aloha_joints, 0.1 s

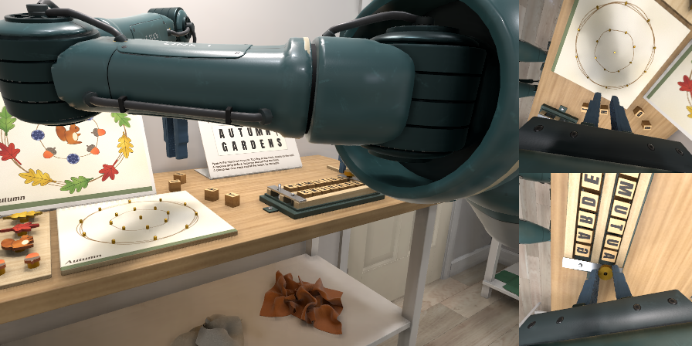R joints 109 31 -107 107 -76 78 136, 418 -93 54, 0 1 -100, 89 45 1, 25. L joints 94 57 -77 97 -85 105 -31, 463 302 119, -1 -2 -100, 95 30 -1, 18. Torso joints 275. Base. Camera -133 480 234, 83 -49 -25, -51 -86 2
[1.636, 1.003, -1.352, 1.699, -1.477, 1.828, -0.547, 0.16, 1.908, 0.536, -1.867, 1.876, -1.328, 1.369, 2.380, 0.22, 0.275, 0.000, 0.000, 0.000]

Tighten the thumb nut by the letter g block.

[1.636, 1.003, -1.351, 1.697, -1.477, 1.828, -0.548, 0.16, 1.929, 0.527, -1.893, 1.868, -1.307, 1.351, 2.807, 0.00, 0.275, 0.000, 0.000, 0.000]
